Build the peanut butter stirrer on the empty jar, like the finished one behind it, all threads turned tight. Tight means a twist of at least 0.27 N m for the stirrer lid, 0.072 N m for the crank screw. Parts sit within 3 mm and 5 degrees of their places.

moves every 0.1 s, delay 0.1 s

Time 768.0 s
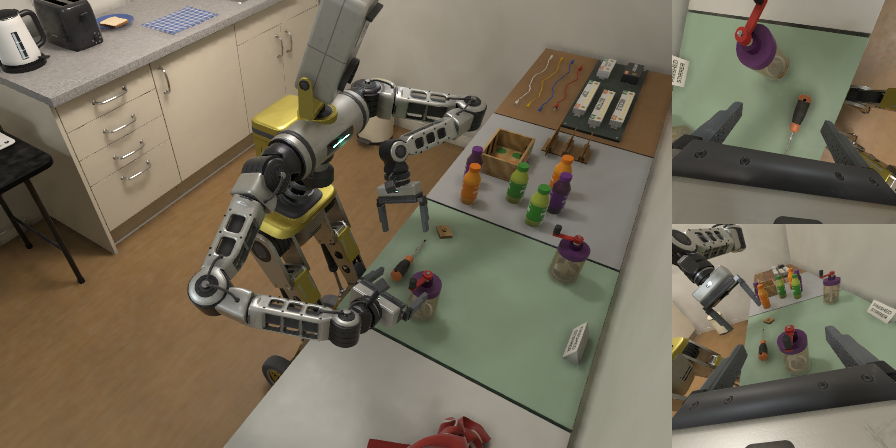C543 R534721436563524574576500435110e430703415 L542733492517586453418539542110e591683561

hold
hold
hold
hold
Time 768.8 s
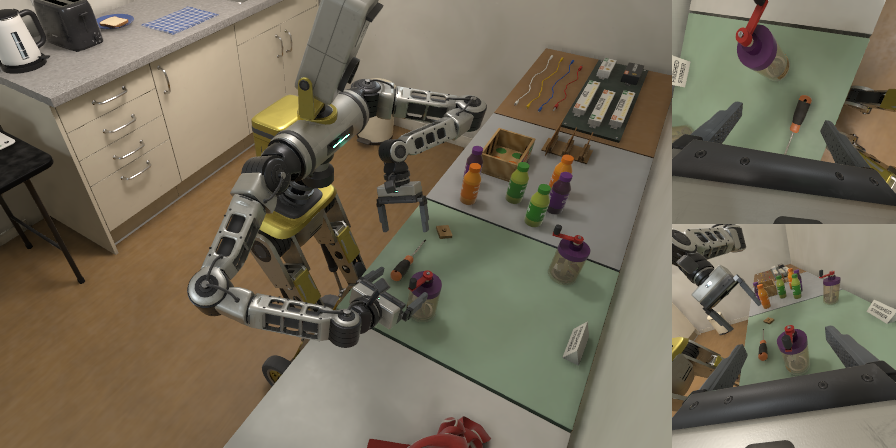C543 R534721436563524574576500435110e430703415 L542733492518587453418539542110e590683561

hold
hold
hold
hold
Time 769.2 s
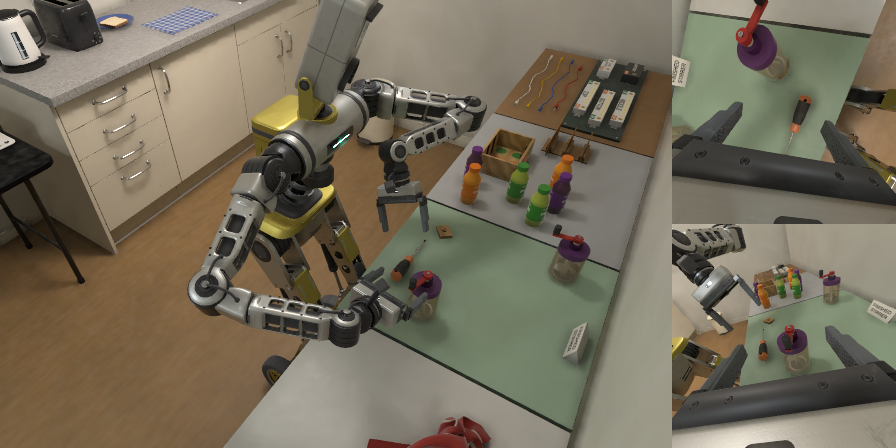C543 R534721436563524574576500435110e430703415 L542733492518587453418539542110e590683561

done
